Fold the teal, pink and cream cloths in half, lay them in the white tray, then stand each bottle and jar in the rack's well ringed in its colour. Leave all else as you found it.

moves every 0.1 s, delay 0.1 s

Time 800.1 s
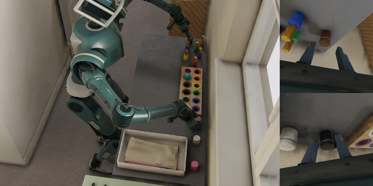C548 R574848503544589516466500594043e485775465 L580837678547588507485500599050e492777714

hold
hold
hold
hold
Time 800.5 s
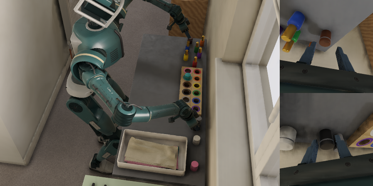C548 R575849503544588516467500594043e486775466 L580837678547588507485500599050e492777714

R500500500500500500460
R500500500500500500460
R500500500500500500461
hold
hold
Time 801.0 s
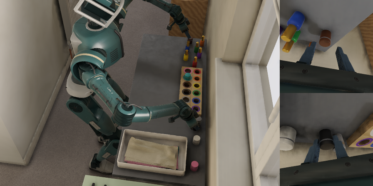C548 R575849503544588516466500594033e486775466 L580837678547588507485500599050e492777714

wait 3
R498495500
R496489500500501500500
R494481500500502499500
R492477500500503500500
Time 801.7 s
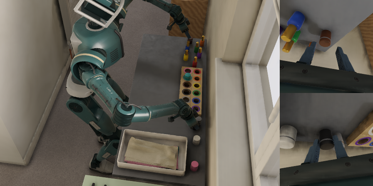C548 R574846503544588515467500595033e484773465 L581837678547588507485500599050e492777714

R492475500500503500500
R492477503501502500500
R493483511
R496489519500501500500
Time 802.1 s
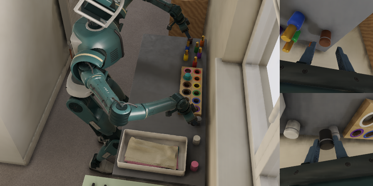C548 R570836504545588514471500596033e480769463 L580837678547588507485500599050e492777714

R498495525
R499498526500499500500
R499500526
R499500526500499500500
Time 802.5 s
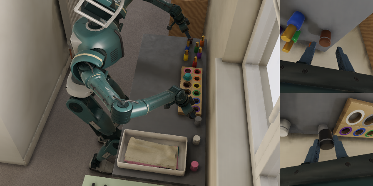C548 R569833514545588514471500596033e485768465 L580837678547588507485500599050e492777714

R500500527e515495511
R500500527500499500500
R499500527
R499501526
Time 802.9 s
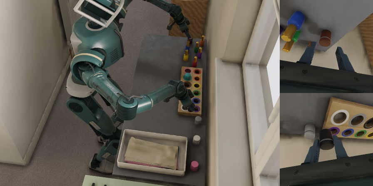C548 R569833524545588514470500595033e489767469 L581837678547588507485500599050e492776714

R500500526500499500500
R500500526
R499500526
R499500526
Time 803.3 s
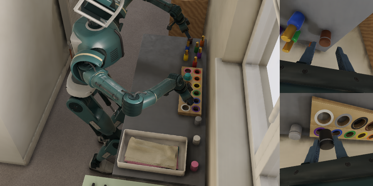C548 R569834537545588515469500595033e496767475 L580837678547588507485500599050e492776714

R499500526500499500500
R499500526
R500500526
R500500526500499500500
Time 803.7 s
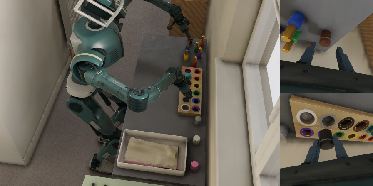C548 R569834548545588515468500595033e502767481 L580837678547588507485500599050e492776714

R500500526
R499501526
R499507523
R500512517500499500500
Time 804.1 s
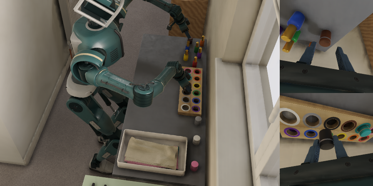C548 R568834559545588516467500594033e507768489 L580837678547588507485500599050e492776714

R500514509e505503508
R500513503e502503503
R500508500
hold
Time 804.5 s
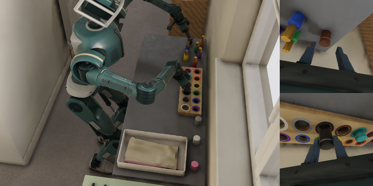C548 R569840563545588516466500594033e509770491 L581837678547588507485500599050e492776714

R500500500
hold
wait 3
R500501500
R500502500
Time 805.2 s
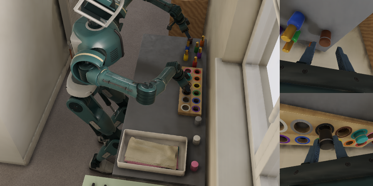C548 R568840563545588516467500594033e509770491 L580837678547588507485500599050e492776714

R499504500
R499504500
R500505500
R500505500
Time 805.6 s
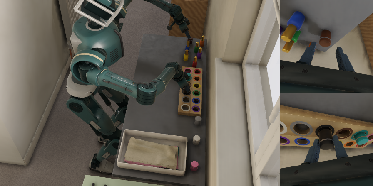C548 R568841563545588516467500594033e509771491 L580837678547588507485500599050e492776714

R500505500
R500505500
R500506500
R500506500
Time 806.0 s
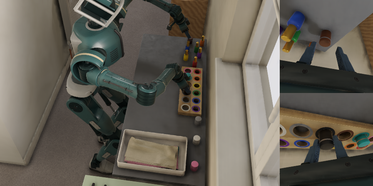C548 R568844563544588516466500594033e509772491 L580837678547588507485500599050e492776714

R500505500
R500505499
R500505499
R500505500
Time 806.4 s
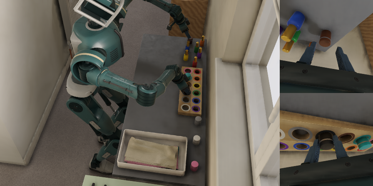C548 R568846563545588516466500594033e509773492 L580837678547588507485500599050e492776714

R500505500
R500500500
hold
hold
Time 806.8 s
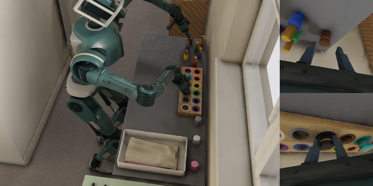C548 R568846563545588516466500594033e509773492 L580837678547588507485500599050e492776714

hold
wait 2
R500500500500500500514
R500500500500500500511
hold
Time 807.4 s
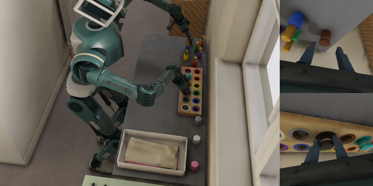C548 R568846563545588516466500594035e509773492 L580837678547588507485500599050e492776714

hold
hold
hold
R497491499
R494482496500501500500
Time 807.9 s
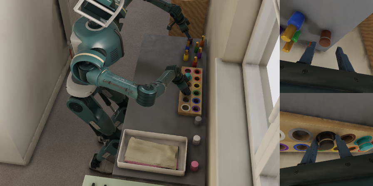C548 R568846563545588516466500594044e509773492 L581837678547588507485500599050e492776714

R495478484500503500500
R498480471500505500500
R503487459500507500500
R506495455500509500500
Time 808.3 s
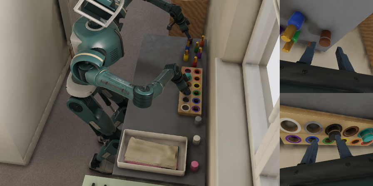C548 R567837554546588513472500596044e505769486 L581837678547588507485500599050e492776714

R507499453500509501500
R507499454500509501500
R507499453500509500500
R507500453500509500500
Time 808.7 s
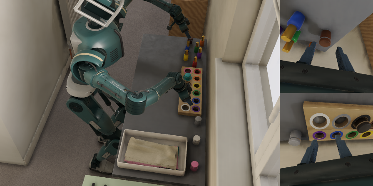C548 R570837531546588507486500599044e495768474 L580837678547588507485500599050e492776714

R507500453500510500500
R507501455500509500500
R507506467500506500500e491499493
R506510481500503500500e499502499
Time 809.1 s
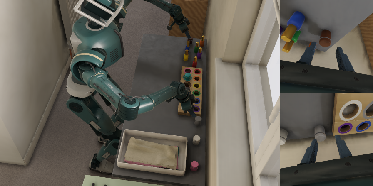C548 R573837515547588502498499600044e490769469 L580837678547588507485500599050e492776714

R504507493
hold
R500501500
hold
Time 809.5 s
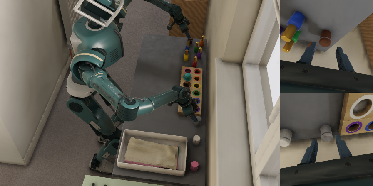C548 R574840511547588501499500600044e489769469 L580837678547588507485500599050e492776714

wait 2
R502502501
R503504501
R505507500499501500500
R506509500
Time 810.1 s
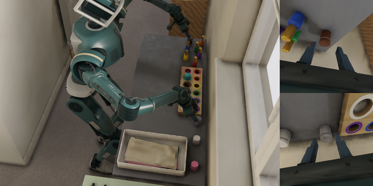C548 R575841512547588500500500600044e491770470 L580837678547588507485500599050e492776714

R507510500
R506510500
R506510500
R506510500
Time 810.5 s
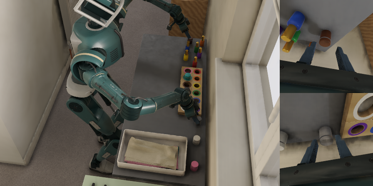C548 R578846512547588500500500600044e493772472 L580837678547588507485500599050e492776714

R505508500
R503506500
hold
hold
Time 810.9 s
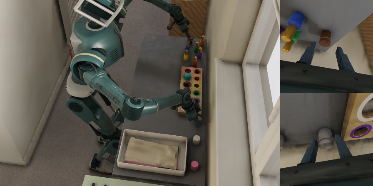C548 R579848512547588500500500600044e494774473 L580837678547588507485500599050e492776714

hold
R500500500500500500460
R500500500500500500460
R500500500500500500460
R500500500
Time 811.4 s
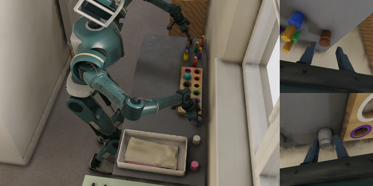C548 R579848512547588500500500600033e494774473 L580837678547588507485500599050e492776714

hold
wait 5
R500494500
R500488500
R500481500500499500500
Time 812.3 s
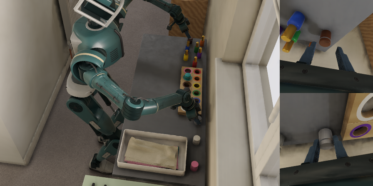C548 R579846512547588500500500600033e494773473 L581837678547588507485500599050e492776714

R499477501
R498477506500498500500
R495482513500497500500
R493490520500496500500
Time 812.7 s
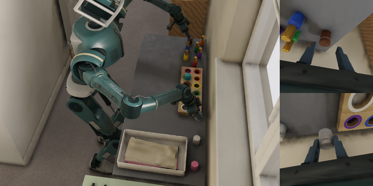C548 R578837514547588501497500600033e493769472 L580837678547588507485500599050e492776714

R492497524500495500500
R492500526500494500500
R491500526501494500500
R491500526501494500500
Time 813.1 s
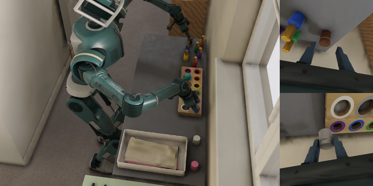C548 R575836525547588505489500599033e495768473 L581837678547588507485500599050e492776714

R491500526500494500500e507497507
R491500526500494500500e507496507
R492500525500495500500
R491501526500495500500
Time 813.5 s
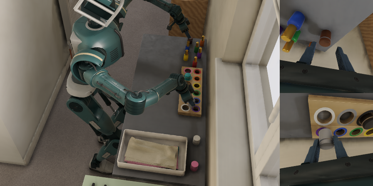C548 R571836535546588509482500598033e497767476 L581837678547588507485500599050e492776714

R491501526500495500500
R491501525500494500500
R493503523500494500500
R495507515
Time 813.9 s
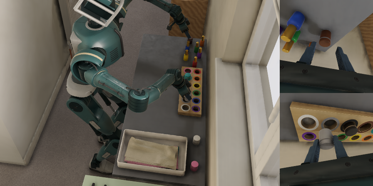C548 R567837547545588513473500596033e501768480 L580837678547588507485500599050e492776714

R497510507
R499508502
hold
hold
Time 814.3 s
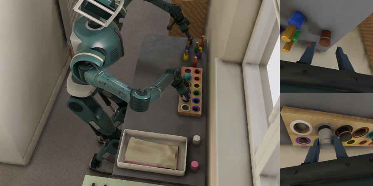C548 R567840549545588513472500596033e502770481 L580837678547588507485500599050e492776714

hold
R500500499
R500501499
R500503499
R501504500
R501504500
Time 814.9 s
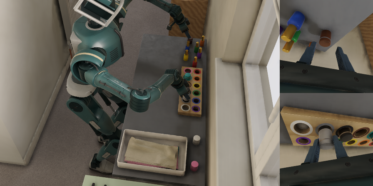C548 R567841548545588513472500596033e502770481 L580837678547588507485500599050e492776714

R500505500
R500506500
R500506500
R500505500
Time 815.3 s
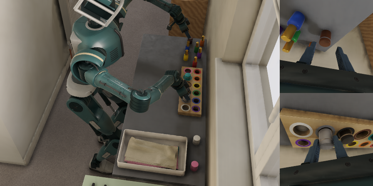C548 R567843548545588513472500596033e502771481 L580837678547588507485500599050e492776714

R500505499
R500505499
R500505500
R500505500
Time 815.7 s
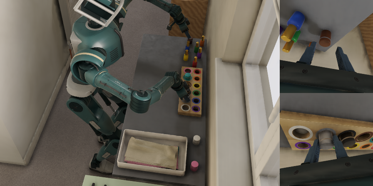C548 R567845548545588513472500596033e502773482 L580837678547588507485500599050e492776714

R500505500
R500505500
R500500500
hold
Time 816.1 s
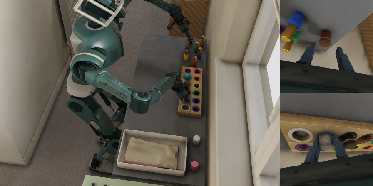C548 R567846548545588513472500596033e502773482 L580837678547588507485500599050e492776714

hold
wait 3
R500500500500500500515
R500500501500500500511
hold
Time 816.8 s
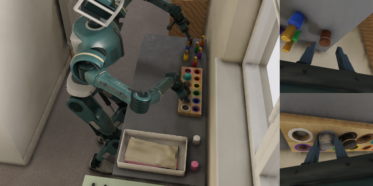C548 R567846548545588513472500596041e502773482 L580837678547588507485500599050e492776714

hold
hold
hold
R497492499
R494483496
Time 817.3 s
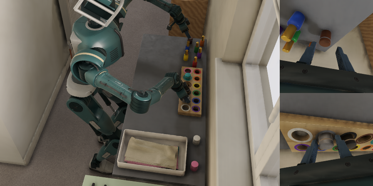C548 R567846548545588513472500596044e502773482 L581837678547588507485500599050e492776714

R494478485500502500500
R495480473500505500500
R498487463500508500500
R501494458500509500500
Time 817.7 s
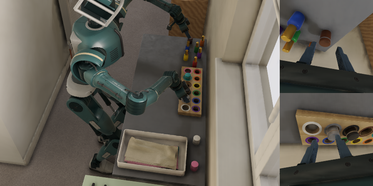C548 R565838540546588511477500597044e498769477 L581837678547588507485500599050e492776714

R503499456500510500500
R504500455500510500500
R503500456500510500500
R503500456500510500500
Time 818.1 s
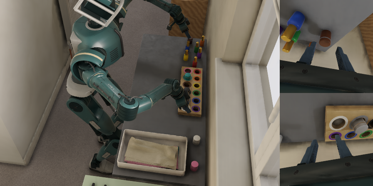C548 R566837519547588504493500600044e487769467 L580837678547588507485500599050e492776714

R503499456500510500500
R503499456500510500500e484497490
R503499456500510500500
R503500456500510500500
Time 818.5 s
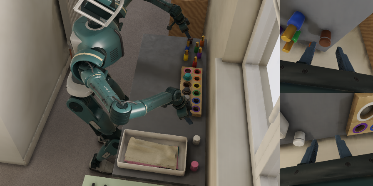C548 R567837503547588498505500600044e482769463 L580837678547588507485500599050e492776714

R502501456500510500500
R503502458500510500500
R504506469500507500500
R505510483
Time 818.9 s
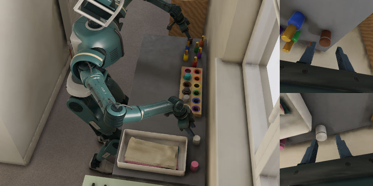C548 R568837485546588491520499598044e476769460 L580837678547588507485500599050e492776714

R503507493499501500500
R501503498
hold
hold
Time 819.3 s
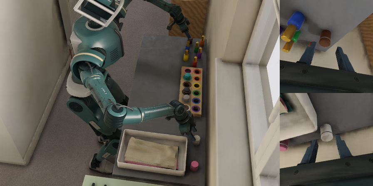C548 R569840482546588490521500598044e476770460 L580837678547588507485500599050e492776714

R502503500
R503506500
R505509500500500501500
R506512500
R507513499
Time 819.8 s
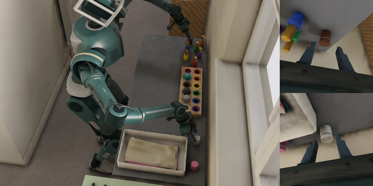C548 R571843482546588490521500598044e479772462 L580837678547588507485500599050e492776714

R506513499
R506510499
R504507499
R502504500
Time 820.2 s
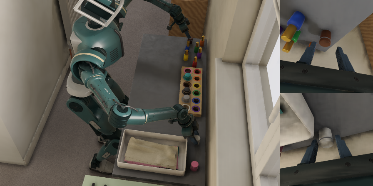C548 R573848481545589490521500598044e481774463 L580837678547588507485500599050e492776714

hold
hold
hold
R500499499500500500460
R500499499500500500460
